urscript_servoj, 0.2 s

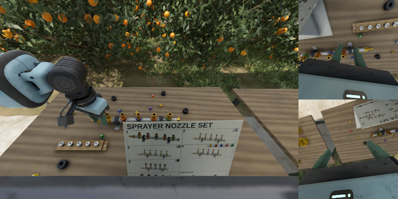R joints 20 128 21 101 133 -100 22, 348 -414 468, 0 0 -100, 0 100 0, 110. L joints 119 51 -94 128 98 -89 57, 371 197 221, 0 -1 -100, 33 94 0, 33. Torso joints 467. Base. Camera 154 0 566, 69 0 -72, 0 -100 0
servoj([0.3560, 2.2355, 0.3681, 1.7714, 2.3140, -1.7512, 0.3905]) # right
rq_move(0) # right
servoj([2.0829, 0.8851, -1.6357, 2.2316, 1.7113, -1.5552, 1.0028]) # left
rq_move(178) # left
set_torso([0.467])
set_base([0.000, 0.000, 0.0000])

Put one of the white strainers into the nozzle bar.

servoj([1.9928, 0.9867, -1.6844, 2.2864, 1.5883, -1.5046, 0.8958]) # left
